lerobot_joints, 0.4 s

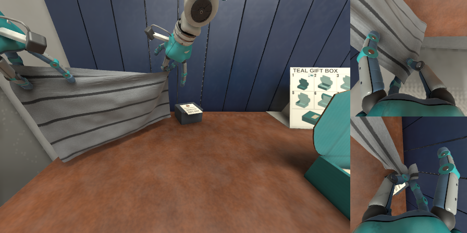R joints 112 25 -114 78 73 -28 138, 632 22 275, 65 34 -68, 67 -69 29, 0, tips 0 -5 122, 75 0 122, 0 5 122, -76 0 122. L joints 124 72 -126 130 -101 65 -65, 421 319 268, 35 26 -90, -73 -53 -44, 0, tips 0 1 124, 75 0 122, 0 -8 124, -76 0 122. Torso joints 500. Base. Head 0 28. Camera 168 0 322, 88 0 -47, 0 -100 0
{"right_j1.pos": 112.2, "right_j2.pos": 25.2, "right_j3.pos": -114.2, "right_j4.pos": 77.6, "right_j5.pos": 73.1, "right_j6.pos": -28.0, "right_j7.pos": 137.7, "right_grip.pos": 0, "right_thumb_x.pos": 0.0, "right_thumb_y.pos": -5.1, "right_thumb_z.pos": 121.9, "right_index_x.pos": 75.3, "right_index_y.pos": 0.0, "right_index_z.pos": 121.7, "right_middle_x.pos": 0.0, "right_middle_y.pos": 5.3, "right_middle_z.pos": 121.9, "right_ring_x.pos": -75.5, "right_ring_y.pos": 0.0, "right_ring_z.pos": 122.0, "left_j1.pos": 124.4, "left_j2.pos": 71.8, "left_j3.pos": -125.9, "left_j4.pos": 130.4, "left_j5.pos": -100.7, "left_j6.pos": 65.2, "left_j7.pos": -64.9, "left_grip.pos": 0, "left_thumb_x.pos": 0.0, "left_thumb_y.pos": 1.4, "left_thumb_z.pos": 124.2, "left_index_x.pos": 75.2, "left_index_y.pos": 0.0, "left_index_z.pos": 121.6, "left_middle_x.pos": 0.0, "left_middle_y.pos": -7.7, "left_middle_z.pos": 123.9, "left_ring_x.pos": -75.6, "left_ring_y.pos": 0.0, "left_ring_z.pos": 121.6, "t1.pos": 500.1, "forward.pos": 0.0, "left.pos": 0.0, "turn_left.pos": 0.0, "pan.pos": 0.1, "tilt.pos": 28.0}

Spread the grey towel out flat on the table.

{"right_j1.pos": 108.1, "right_j2.pos": 23.0, "right_j3.pos": -115.6, "right_j4.pos": 76.4, "right_j5.pos": 70.6, "right_j6.pos": -27.3, "right_j7.pos": 139.8, "right_grip.pos": 0, "right_thumb_x.pos": 0.0, "right_thumb_y.pos": 9.3, "right_thumb_z.pos": 112.9, "right_index_x.pos": 75.7, "right_index_y.pos": 0.0, "right_index_z.pos": 122.1, "right_middle_x.pos": 0.0, "right_middle_y.pos": -15.7, "right_middle_z.pos": 107.8, "right_ring_x.pos": -75.2, "right_ring_y.pos": 0.0, "right_ring_z.pos": 122.1, "left_j1.pos": 115.3, "left_j2.pos": 70.1, "left_j3.pos": -123.7, "left_j4.pos": 129.5, "left_j5.pos": -104.2, "left_j6.pos": 62.6, "left_j7.pos": -62.6, "left_grip.pos": 0, "left_thumb_x.pos": 0.0, "left_thumb_y.pos": -17.5, "left_thumb_z.pos": 111.3, "left_index_x.pos": 74.8, "left_index_y.pos": 0.0, "left_index_z.pos": 121.7, "left_middle_x.pos": 0.0, "left_middle_y.pos": 17.2, "left_middle_z.pos": 106.9, "left_ring_x.pos": -76.2, "left_ring_y.pos": 0.0, "left_ring_z.pos": 121.4, "t1.pos": 500.1, "forward.pos": 0.0, "left.pos": 0.0, "turn_left.pos": 0.0, "pan.pos": 0.1, "tilt.pos": 28.1}
